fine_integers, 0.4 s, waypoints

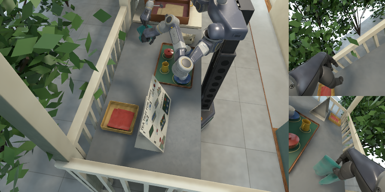R 504 -276 198, 0 0 -100, 42 91 0, 0, tips 16 39 123, 17 54 124, 7 45 63, -10 43 56, -22 42 51. L 483 133 372, 20 -1 -98, -98 8 -20, 22, tips 15 -21 124, 15 -72 126, 6 -44 74, -10 -40 66, -21 -39 59. Base. Camera 428 1204 1270, 4 -57 -82, -100 -7 0
50428,-27553,19752,6677,30697,43,0,1554,3946,12272,1698,5428,12400,671,4521,6288,-986,4315,5619,-2185,4215,5111,48288,13299,37240,-20340,21986,-2221,2205,1486,-2086,12423,1542,-7219,12567,626,-4363,7422,-973,-4034,6596,-2143,-3912,5950,0,0,0

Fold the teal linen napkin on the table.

50363,-27705,19753,6677,30691,59,4,1557,4492,12080,1699,4988,12245,654,4462,6321,-996,4320,5622,-2152,4217,5105,48209,13128,37297,-20331,21970,-2214,2205,1552,-2079,12423,1534,-7227,12565,619,-4350,7367,-973,-4034,6587,-2122,-3926,5977,-1521,-7942,-835
